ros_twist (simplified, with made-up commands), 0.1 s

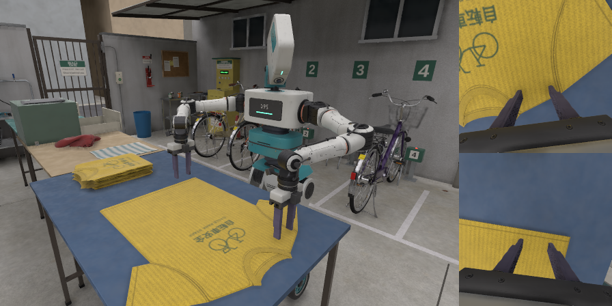R 505 -217 61, 0 0 -100, -100 -1 0, 60. L 509 381 29, 0 0 -100, -100 1 0, 65. Base. Camera 1197 789 567, -68 -67 -31, -70 71 1

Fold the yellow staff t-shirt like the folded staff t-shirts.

right_twist: {linear: {x: 0.002, y: 0.001, z: -0.092}, angular: {x: 0.00, y: 0.00, z: 0.00}}
right_gripper: {position: 0.060}
left_twist: {linear: {x: 0.000, y: -0.001, z: -0.026}, angular: {x: 0.00, y: 0.00, z: 0.00}}
left_gripper: {position: 0.060}
cmd_vel: {linear: {x: 0.000, y: 0.000}, angular: {z: 0.00}}
